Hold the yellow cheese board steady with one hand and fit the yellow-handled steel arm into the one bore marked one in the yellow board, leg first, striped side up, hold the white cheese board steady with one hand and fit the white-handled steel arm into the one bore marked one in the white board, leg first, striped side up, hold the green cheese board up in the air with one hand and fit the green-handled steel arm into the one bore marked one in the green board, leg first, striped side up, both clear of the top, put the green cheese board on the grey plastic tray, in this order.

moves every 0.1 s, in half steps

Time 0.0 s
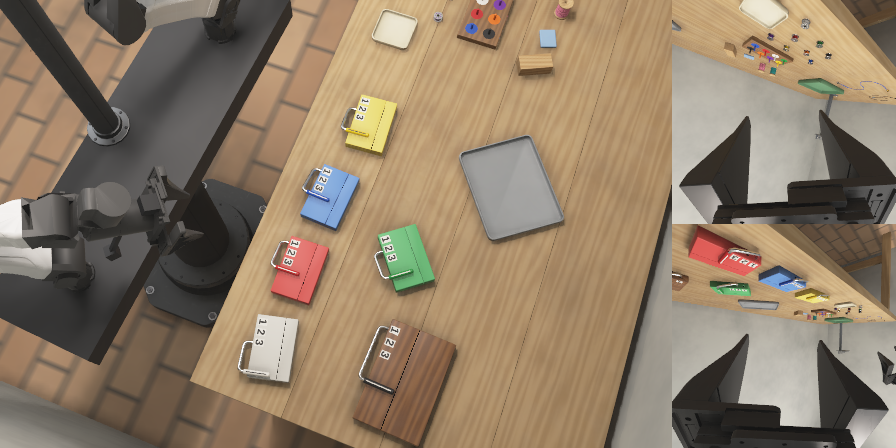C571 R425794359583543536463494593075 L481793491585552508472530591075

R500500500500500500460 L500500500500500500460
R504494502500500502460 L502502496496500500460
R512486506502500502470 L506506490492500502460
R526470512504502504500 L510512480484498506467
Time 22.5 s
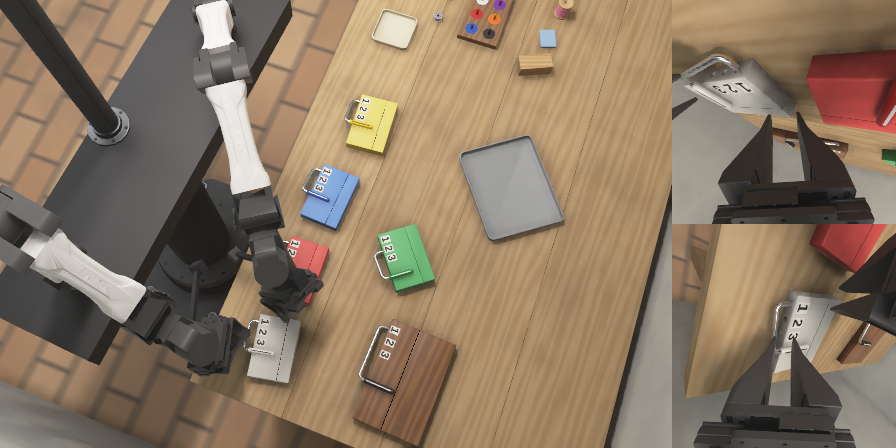C571 R445829308559580486581441503018 L470836317534574442560530574027

R532458508498492502500 L556432509480486508500
R552460511498490502500 L572448521478480514500
R578464519498486502500 L591472541476474520500
R598472527498482504500 L603490559474468524500
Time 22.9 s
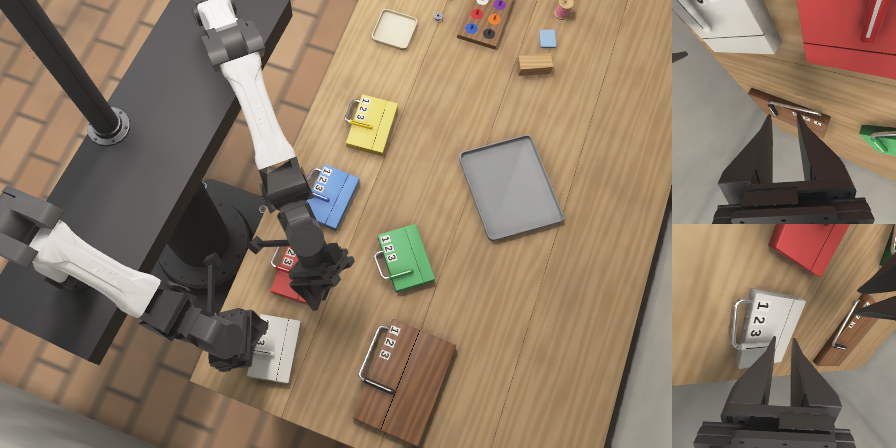C571 R457822311559580490581442510018 L485827322536568436545548576027

R621486540498480504500 L609496578470466526500
R631496554498480504500 L611492590466464528500
R633510572498478504500 L606484604462464527500
R625518582496478504500 L598478613462464525500
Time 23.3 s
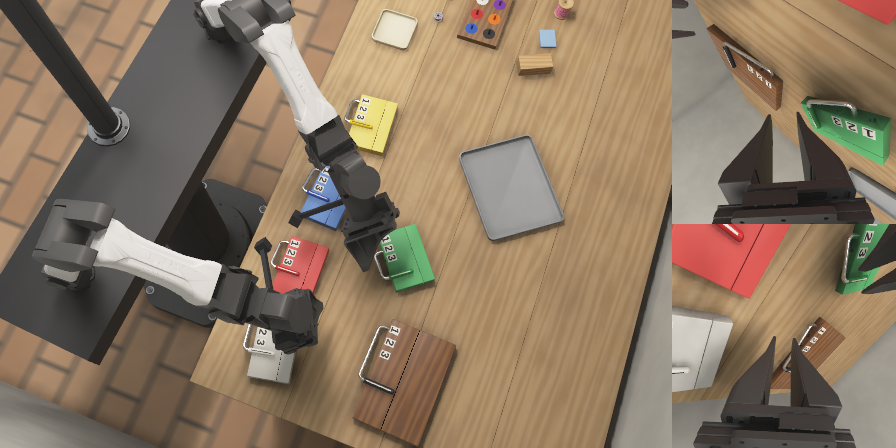C571 R483821322560580496579443523018 L507827341541560431515570570027

R607528588496480504500 L578478613464468521500
R589530587498482506500 L562478605468474518500
R569530579498486506500 L543482593472478514500
R553528565498488504500 L527486578478484512500
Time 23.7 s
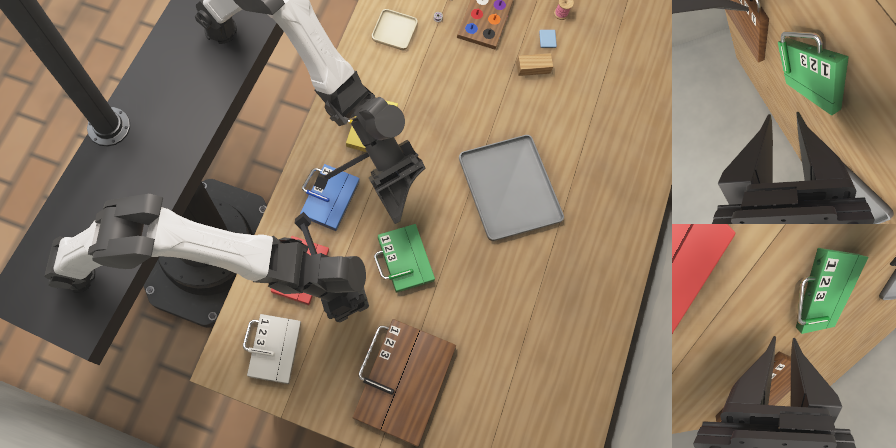C571 R500825337559581501576444532018 L519824361547550428494584555027

R535524550 L515490558484488508500
R525518538500494502500 L509490540488492506500
L504492522
R504506508
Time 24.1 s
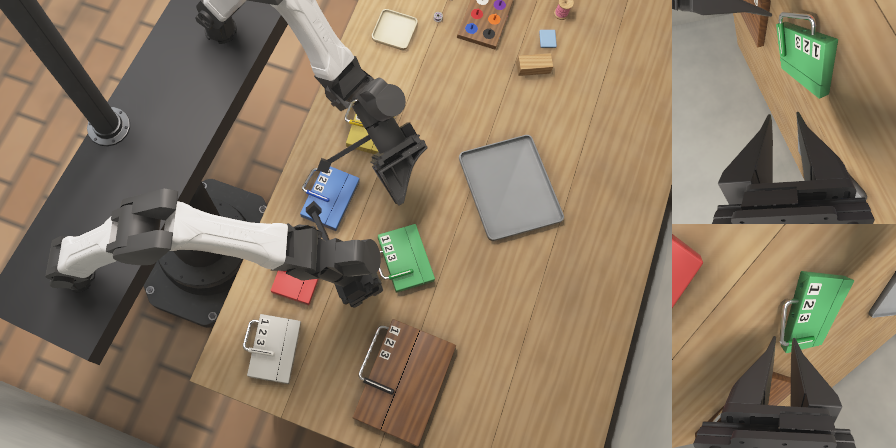C571 R505828343558581503575444535018 L520823367549548427488586549027

hold
hold
R510522494 L502494502498500498519
R522538492502500504500
R524546500 L500492500
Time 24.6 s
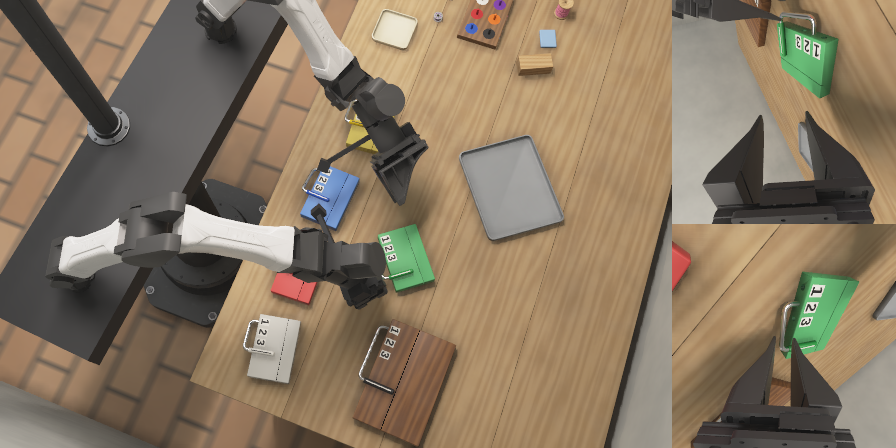C571 R507832343558582504576445535018 L520823368549548427489586549046

R520540506
R516532502
R514522498
R510514500
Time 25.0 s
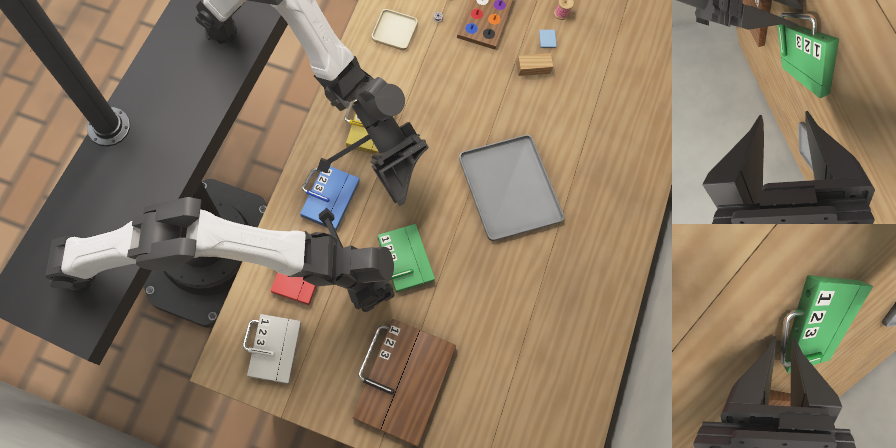C571 R510837343557582504576445535018 L520823368549548427489587549046

hold
hold
hold
R500504500500500500482
hold
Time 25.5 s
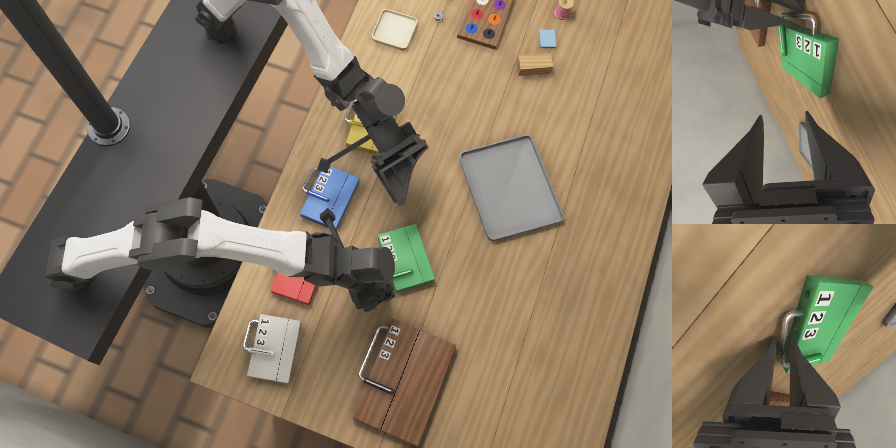C571 R511837343558582504576445535006 L520823368549548427489587549046

R500506502
hold
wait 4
R506490496510500500500
R510478492520500500500
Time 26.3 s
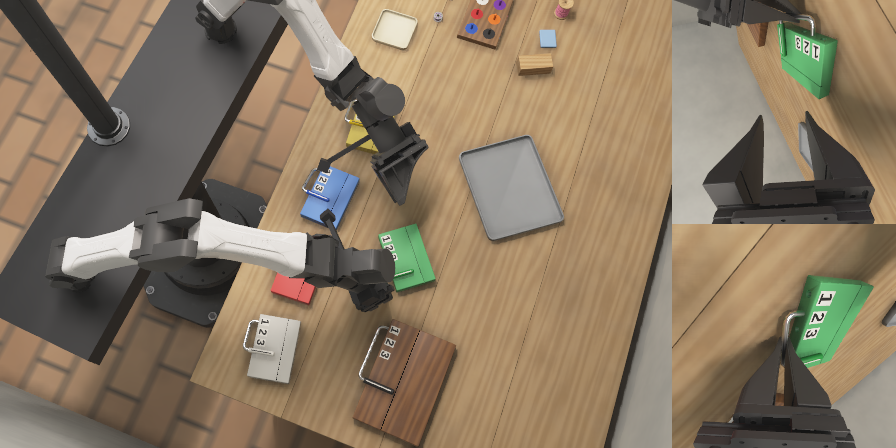C571 R510837343557582507576445533005 L520823368549548427489587549046

R510472492530498504500
R510468492538498505500
R508466490542498507500
R506468488542496507500
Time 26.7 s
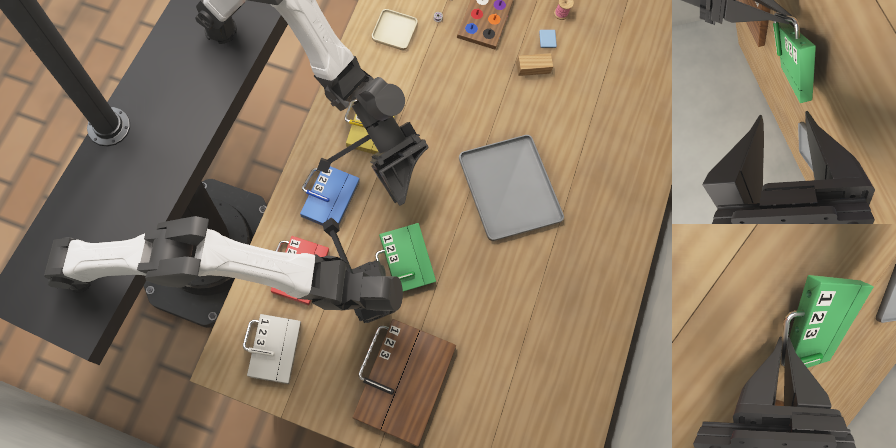C571 R510834341551582527580443521005 L520823368549548427489587549046

R506468488540496507500
R506472490536498507500
R504478494526498504500
R502486500514500502500
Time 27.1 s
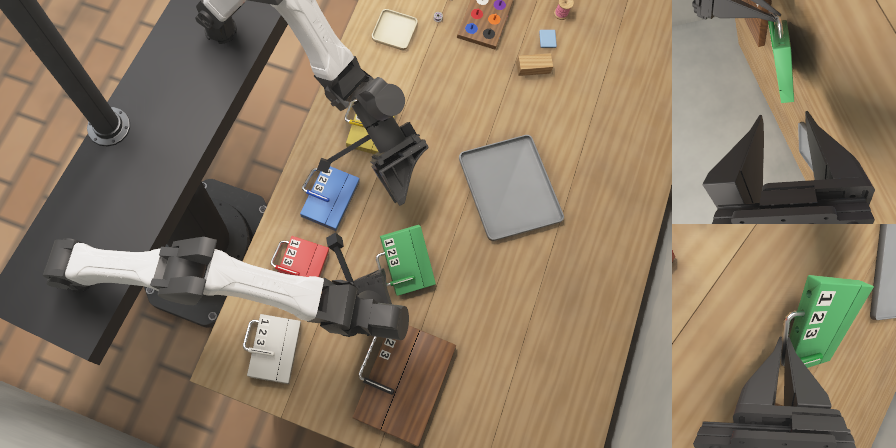C571 R511831339547577543582444512005 L520823368549548427489587549046

R502490500
hold
hold
L500512476500502502500
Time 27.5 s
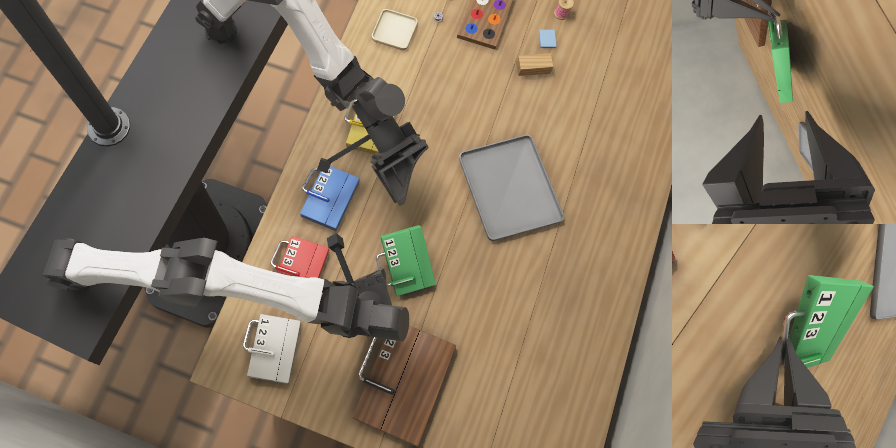C571 R510832339546578543583445511005 L520823367549548427489586549046

L497528452
L501536440502502504500
L499538440502502504500
L509534448
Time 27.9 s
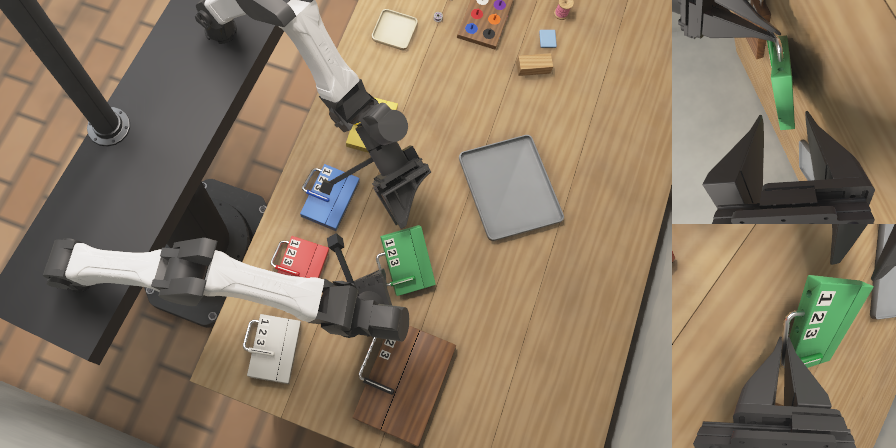C571 R510832339546578543583445511005 L521829356547549426488586550046

L515532456
L520526466
L518522472
L510514482
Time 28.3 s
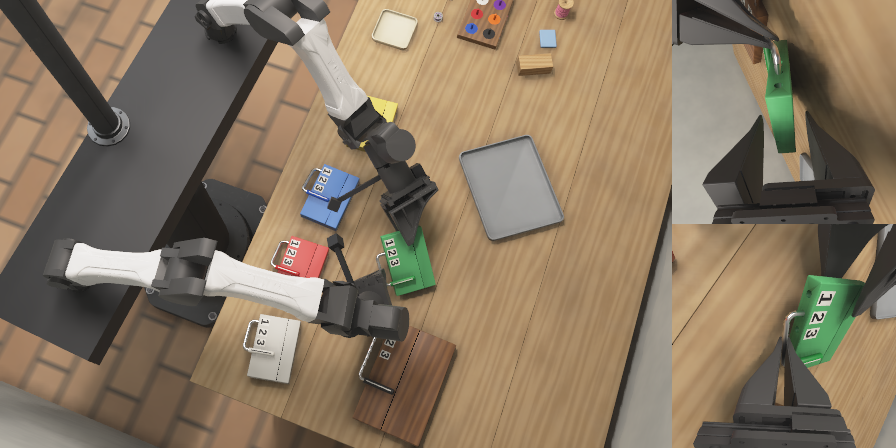C571 R510832339546578543583445511005 L524833350547549426488586549046

hold
hold
hold
L498506498500500502460
L498506498500500502460
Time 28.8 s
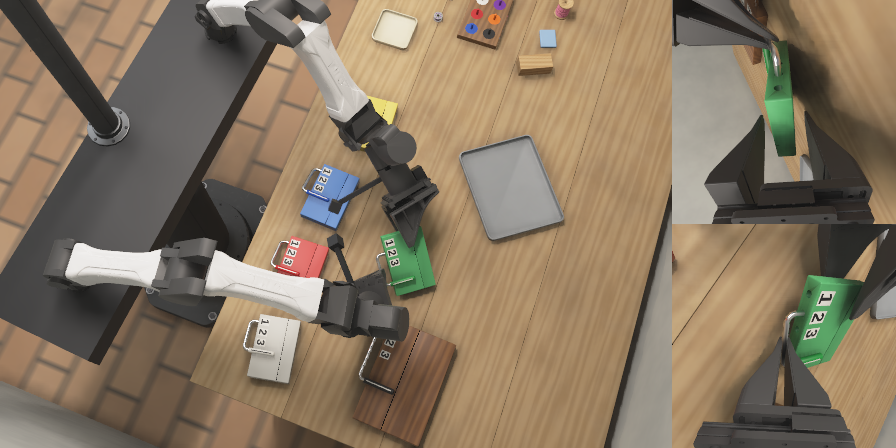C571 R510832339546578543583445511005 L525833350547549426488586549033

L496504496500500500467
hold
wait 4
R504482504496500496500 L508462492488500492500
R500476504488500494500 L516424488474500484500
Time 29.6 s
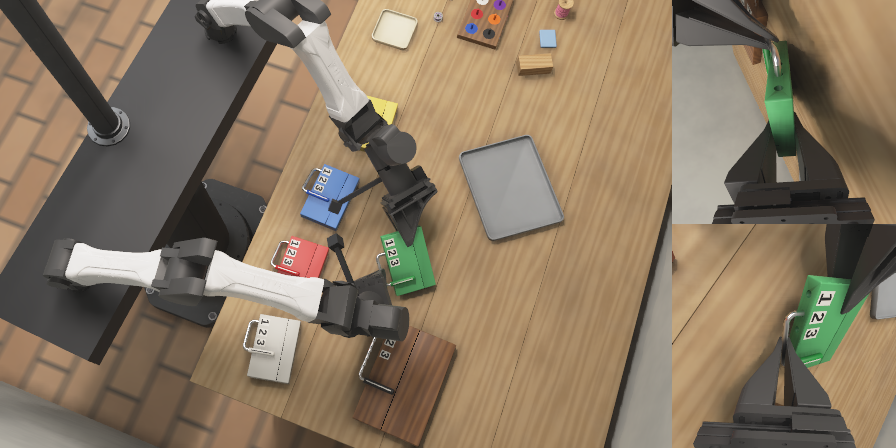C571 R510831339546578543582445512005 L525833350547548426488587549020

R500464502478500492500 L512410488464500483500
R500454508472502490500 L512402494460502481500
R500448514468502488500 L514396502458500479500
R500448516470502486500 L512396506458500477500
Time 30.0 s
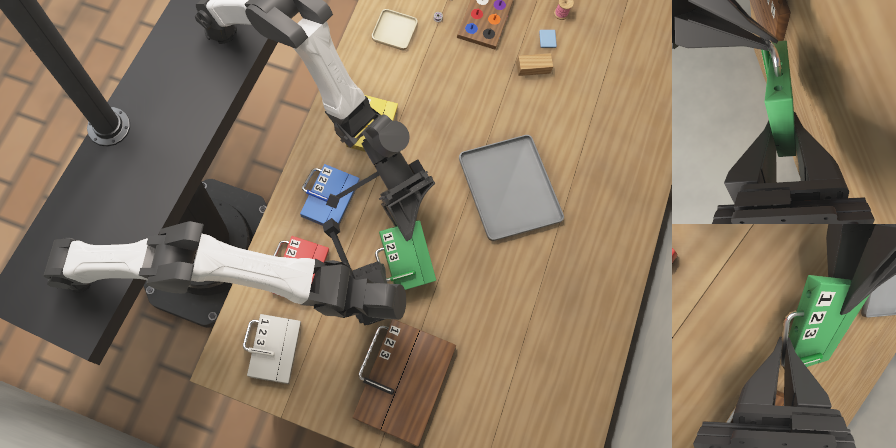C571 R510824341550582529580444521005 L525828351549535420491593535020

R500456514474502488500 L508404506462500479500
R498470512482502492500 L506414504470502480500
R498484506490500496500 L506426500476502484500
hold
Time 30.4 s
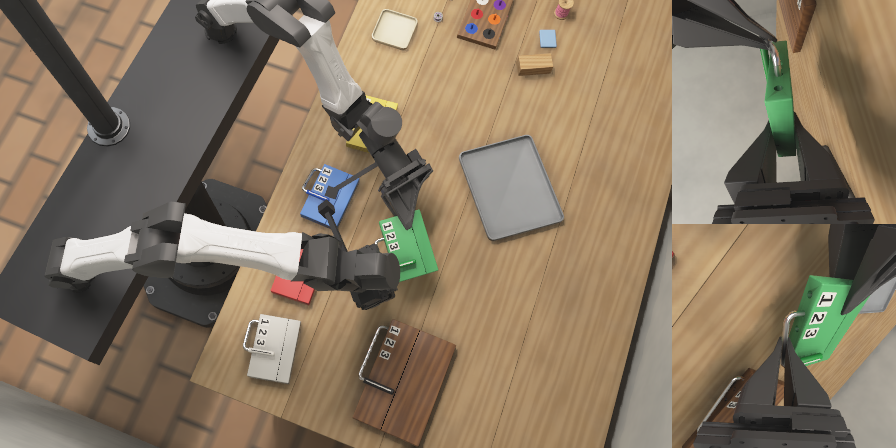C571 R510818343555582518577443527005 L525823354551523417496597524020

hold
hold
R482504492498500504500 L520434494484496486500
R466510484498500510500 L528434498484492484500
R450512483496500510500 L530432498484492484500
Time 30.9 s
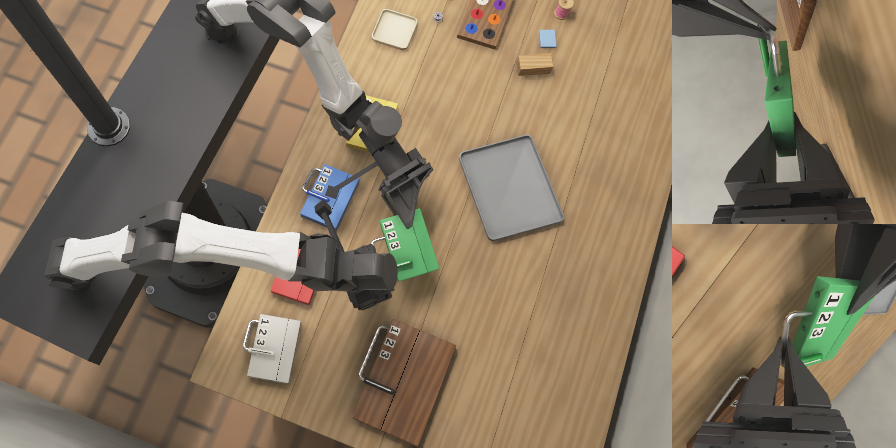C571 R507819342553583518578444528005 L526823354552523418495597524020

R444510483494500506500
R446504481494502500500 L516432492484500486500
R456498483496504496500 L508434488484502486500
R474494488 L508436488484502486500
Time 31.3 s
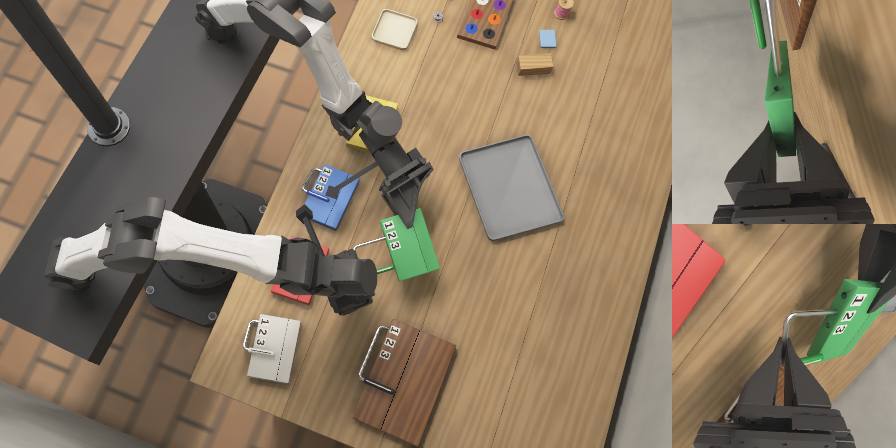C571 R499819340553583515578445528005 L525823354551523417495597524020

hold
hold
hold
R482496490496500502500 L512436490
R466496486496500506500
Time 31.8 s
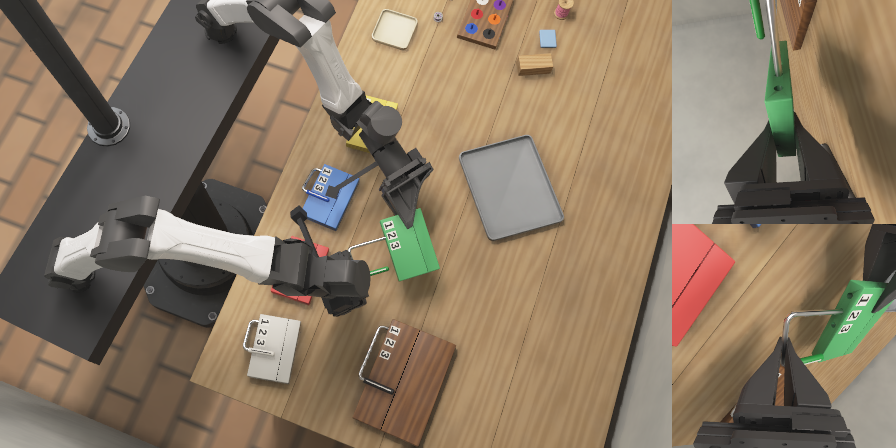C571 R497819339553584515579445528005 L525823354552523418495597524020

R466494490498500504500 L508436488
R478490498498500498500 L504438486484502488500
R486486516 L508440490484502488500
R492484528500500496500
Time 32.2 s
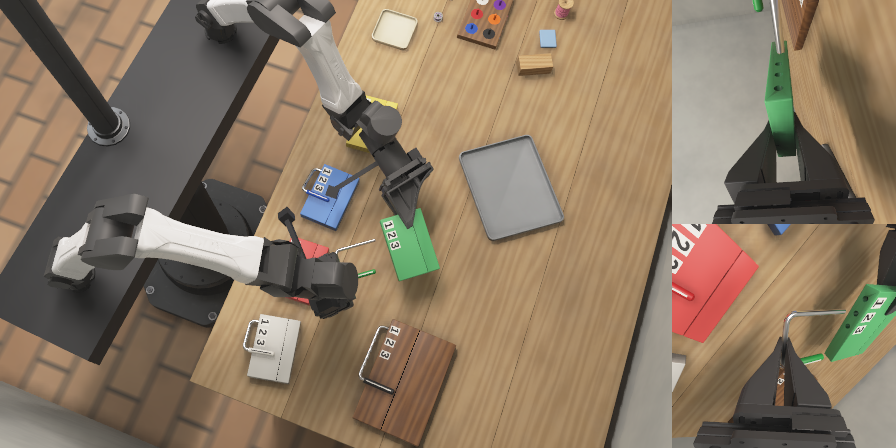C571 R491818339551585514580447529005 L525823354551522417496597523020

R504488530
R512492522
R514494510500500498500
hold
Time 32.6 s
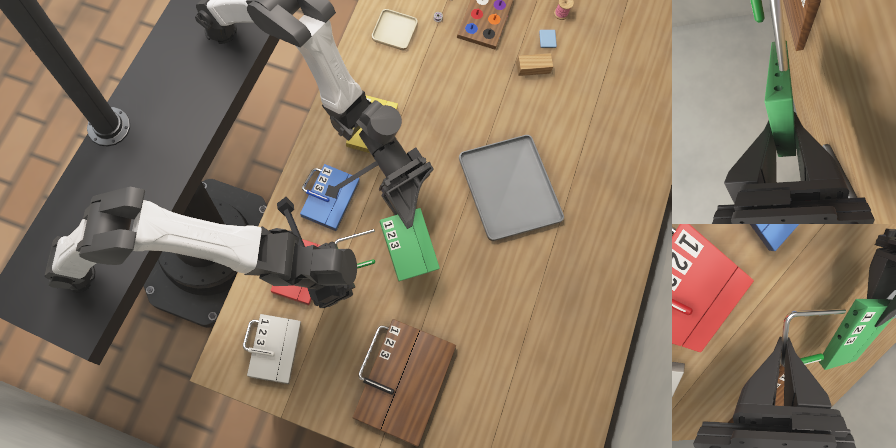C571 R491818343551585514580447529005 L525822354551522417496597523020

hold
hold
R510496504
R516492506
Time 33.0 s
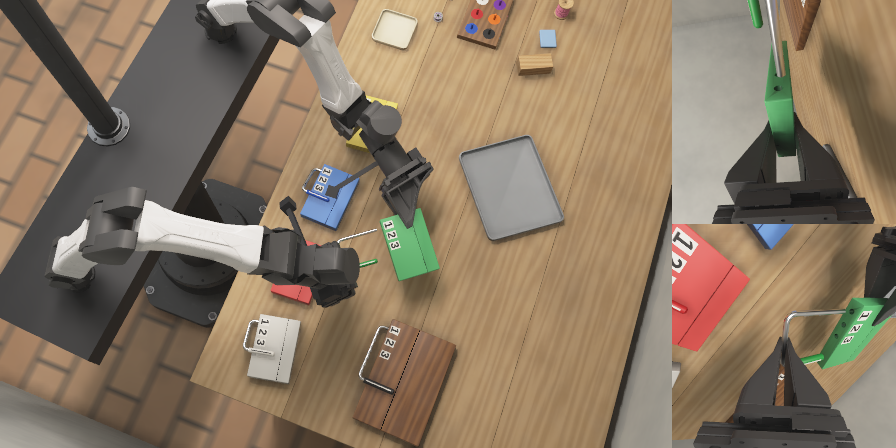C571 R493817344551585514580447529005 L525822354551522417496597523020

R518490506
R516492506
R518494506502500496500
R522496506502500494500
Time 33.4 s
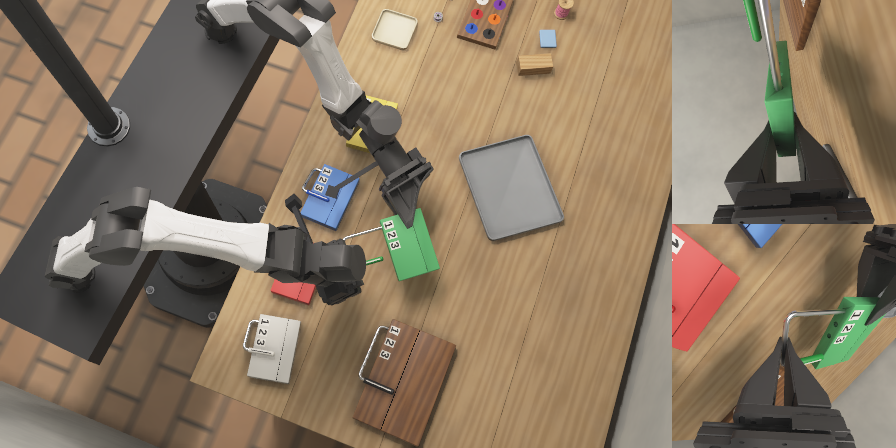C571 R495817344552584515579446529005 L525822354551522417496597523020

R524496508
R526496508500502492500
R526494508
R524492508502502494500
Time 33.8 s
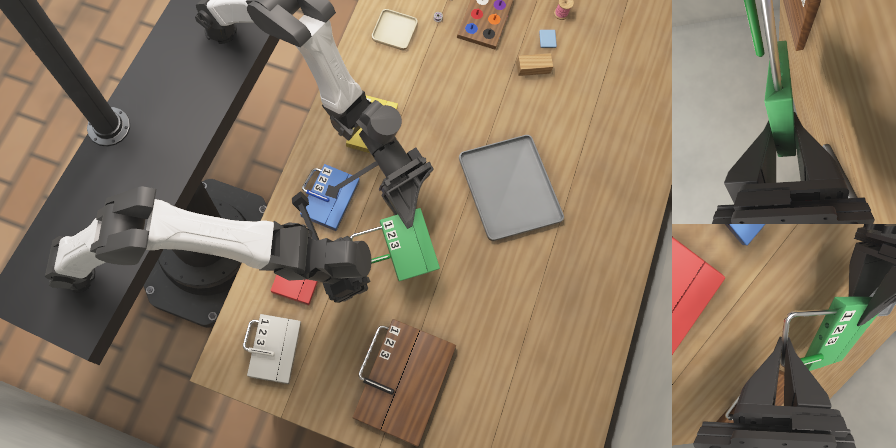C571 R499817346554583514578445528005 L525822354551522417496597523020

R520492506
hold
R510490502
hold
R512490502 L506444490
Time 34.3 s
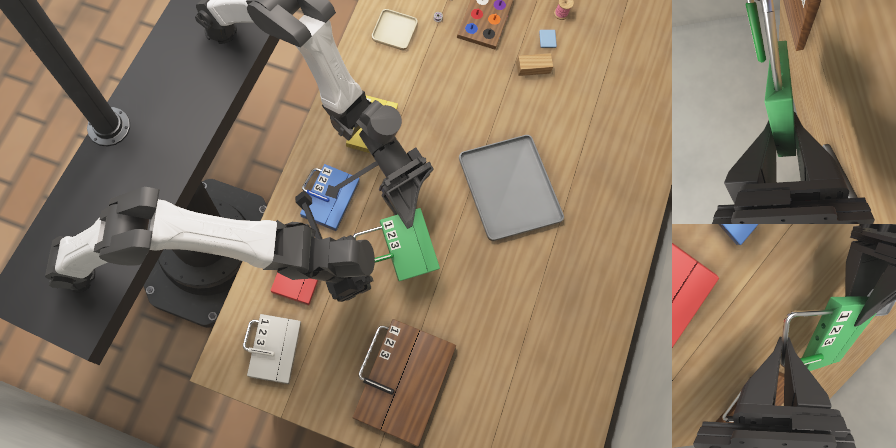C571 R500817346554583514578444528005 L525822354551522417496597523020

R528488506500498494500 L498446486486506490500
R544484509500498492500 L492450482488508490500
R552484513 L494450484488506490500
R552486513
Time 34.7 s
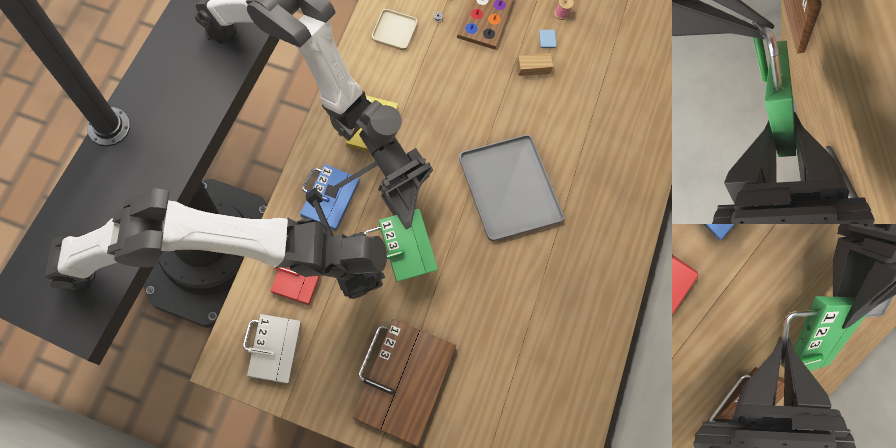C571 R506816348554583514578444529005 L524822353550521416497597523020

R548488513504500494500
R540490511506500496500 L500452488
R528490508506500496500
hold
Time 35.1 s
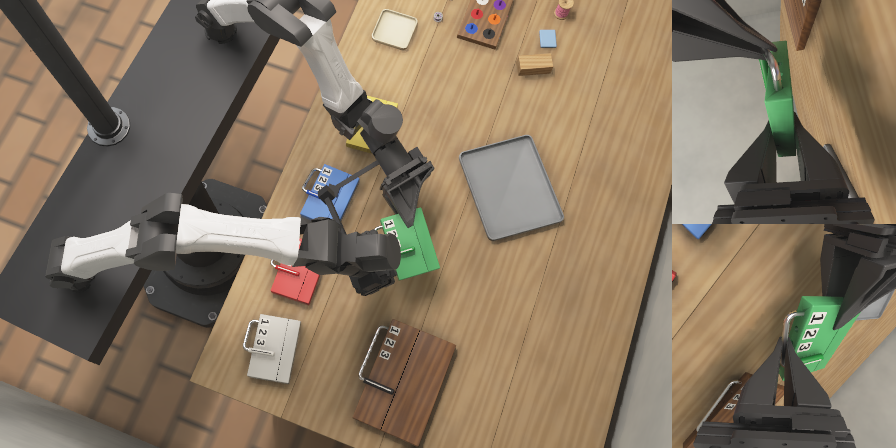C571 R510816349553583517578444528005 L525822354550521416497597523020

hold
hold
R516490504502500494513
hold
hold
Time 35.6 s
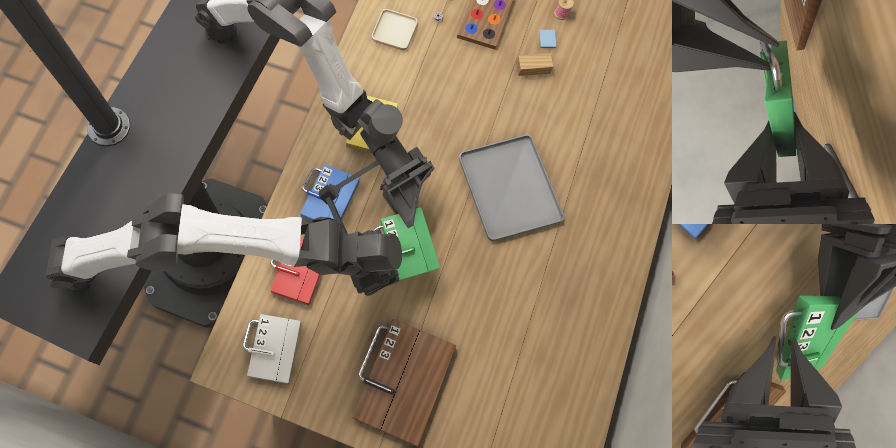C571 R510816349553583517578444528018 L525822354550521416497597523020

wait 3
R504486498 L500444486486504488500
R496480492500500498500 L508440488484502488500
R490472496 L514442490486500488500
R486464494 L518444490
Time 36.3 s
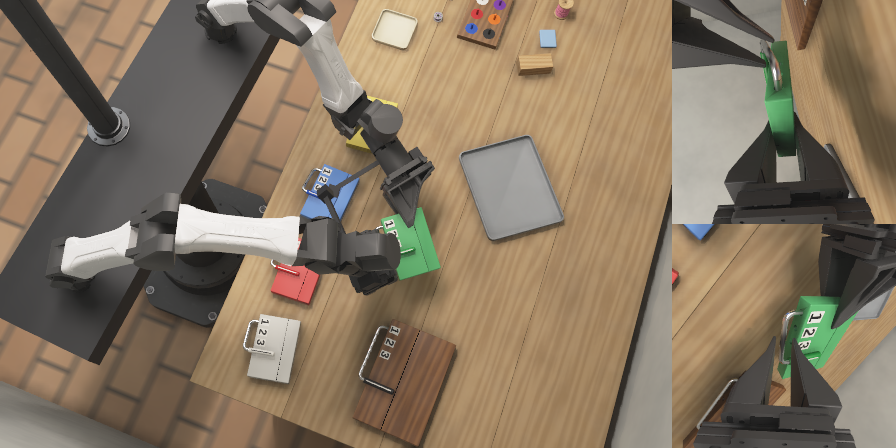C571 R509814348553583517578445528018 L526822354551521417497597523020

R482456490500502498500 L528446494488500488500
R474456488498502498500 L546448499492498490500
R466460490 L572448507496494490500
R458466495496502500500 L594450517498490492500
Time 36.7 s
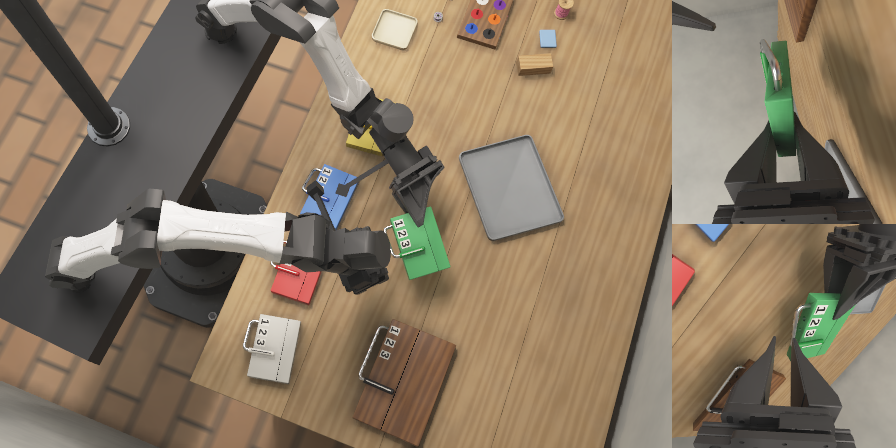C571 R504806347554583516578444528018 L532821355552524418496597526020

R452476499 L616452528502488494500
R448482499496502500500 L631454542504486496500
R444494501496502500500 L641454562508486496500
R444500499494504498500 L641456578508486498500
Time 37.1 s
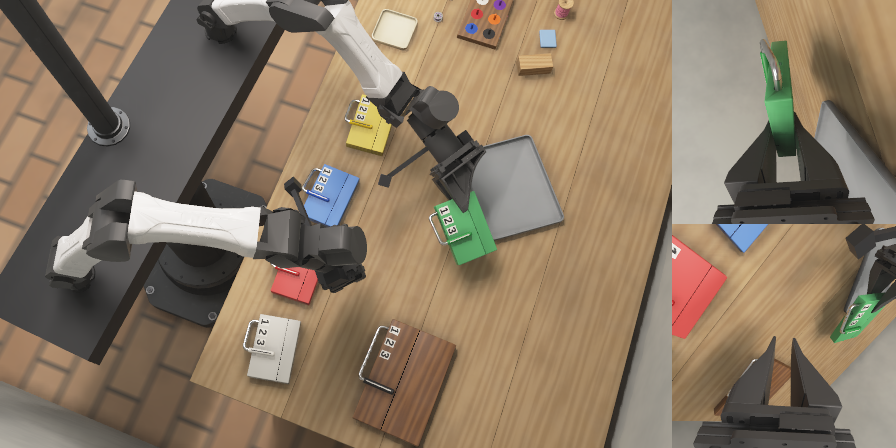C571 R494804347552584513579446528018 L554822364558535426489593535020

R444504501 L629456584508486498500
R450504503496502498500 L609456582504488496500
R458506501 L587458573502490496500
R466506500496502498500 L569456559500494494500
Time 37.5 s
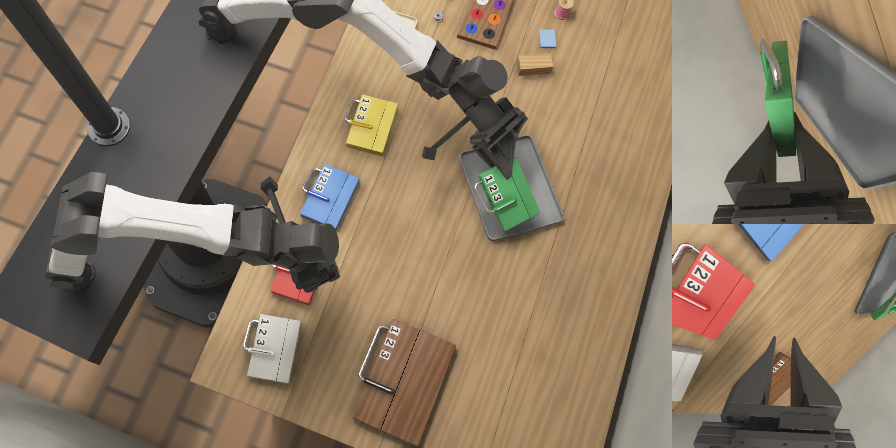C571 R484805347553584510580447528018 L574824381562546436479588543020

R476502502 L553456543498496492500
R484500498 L538452525496498490500
L526452510
R496498502500500500500
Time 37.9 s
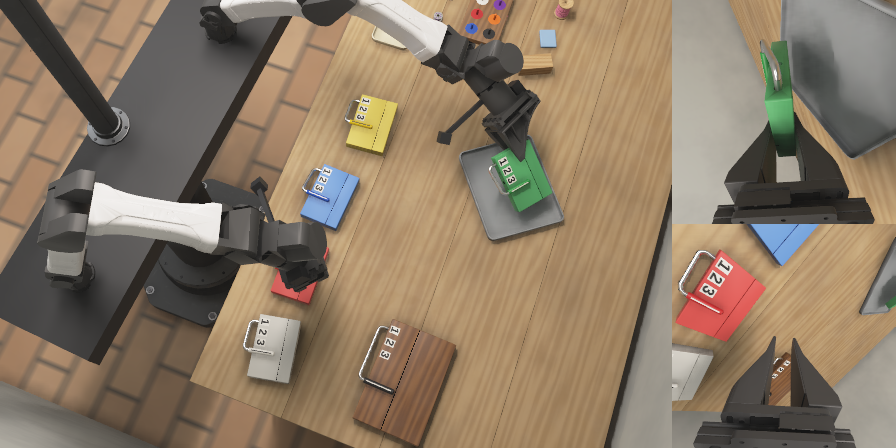C571 R481806347553584509580447529018 L580825389562551440475585546020

hold
hold
R502494498500500498540 L514466478
R502494500500500498540 L514484470490502488500
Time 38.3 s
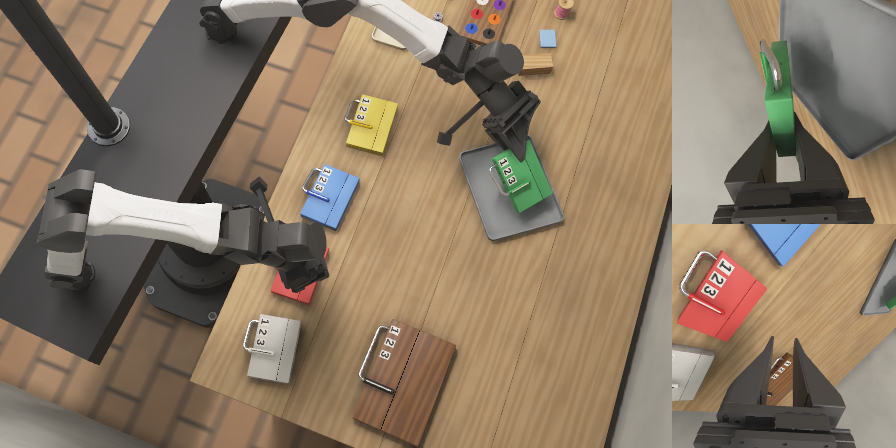C571 R480806347553585509580447529033 L580827388562550440475585546020

R502494502500500498538 L512498474492500492500
L508500482494500494500
L512482486
L510478490
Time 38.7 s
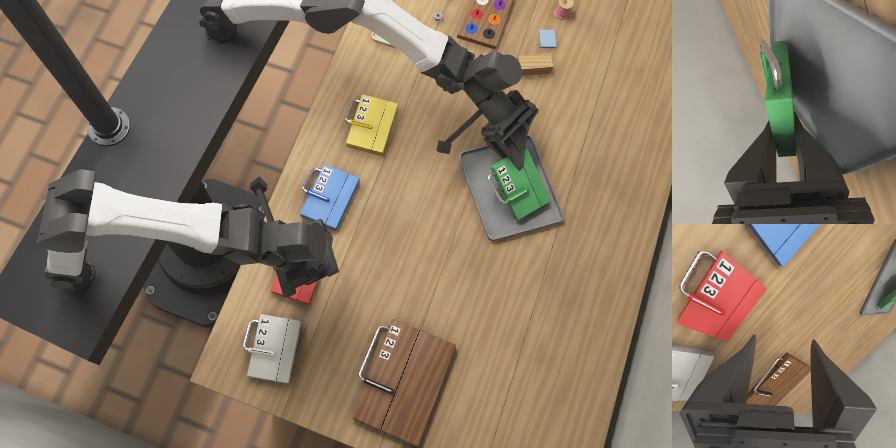C571 R480806347553585509580447529060 L580831387562551440475585546020

hold
L506480488
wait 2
L508478490496502494535
hold
